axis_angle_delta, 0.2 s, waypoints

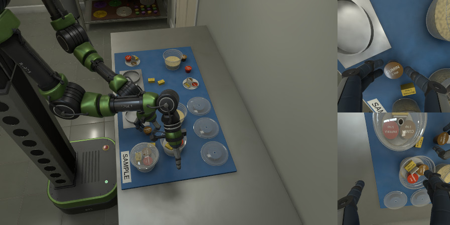R 545 -374 146, 7 8 -99, -6 100 7, 126, tips 0 -74 145, 12 72 147, -12 72 147. L 457 -191 41, 0 0 -100, 87 -50 0, 45, tips 0 31 145, 12 -30 146, -12 -31 147. Base. Camera 425 -848 985, 12 61 -78, 98 -17 2

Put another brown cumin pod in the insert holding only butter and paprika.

right thumb: 0.0 0.0 0.0; index: 0.0 0.0 0.0; middle: 0.0 0.0 0.0
left position: -0.1 0.0 0.0; rotation: -0.45 -0.72 -0.53 0.4; gripper: 1.8; thumb: 0.0 -0.9 0.0; index: 0.0 0.8 0.0; middle: 0.0 0.9 0.0
base: -0.1 0.1 0.0
